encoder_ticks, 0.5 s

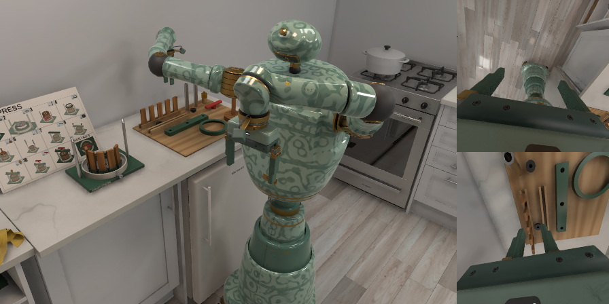R joints 107 68 74 77 46 118 -5, -80 -726 213, 1 1 -100, 2 100 1, 32. L joints 130 23 -107 73 163 -121 89, 504 144 379, 0 0 -100, 0 -100 0, 110. Torso joints 395. Base. Camera 1154 562 894, -68 -51 -52, -61 79 2
3262,2817,2891,2925,2574,3396,1995,32,3529,2310,834,2883,3906,668,3066,110,395,0,0,2048

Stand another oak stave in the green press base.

3240,2931,3033,2807,2657,3213,2142,32,3529,2309,834,2882,3906,668,3066,110,395,0,0,2048
